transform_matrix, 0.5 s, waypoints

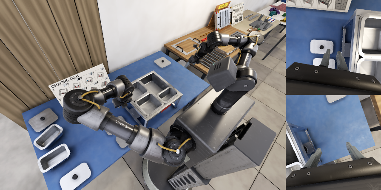R 435 -441 302, 30 -5 -95, -17 -99 0, 80. L 491 213 228, 31 -6 -95, -16 -99 0, 22. Base. Camera 42 466 987, 44 -44 -78, -64 -76 7
right matrix: 0.937 -0.172 0.305 0.435 -0.164 -0.985 -0.052 -0.441 0.309 -0.001 -0.951 0.302; gripper: 0.080
left matrix: 0.938 -0.163 0.306 0.491 -0.154 -0.987 -0.055 0.213 0.311 0.005 -0.950 0.228; gripper: 0.022
base: 0.000 0.000 0.000

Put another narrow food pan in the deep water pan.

right matrix: 0.937 -0.172 0.304 0.436 -0.164 -0.985 -0.053 -0.441 0.309 0.000 -0.951 0.301
left matrix: 0.875 0.393 0.283 0.515 0.373 -0.920 0.122 0.363 0.308 -0.001 -0.951 0.192
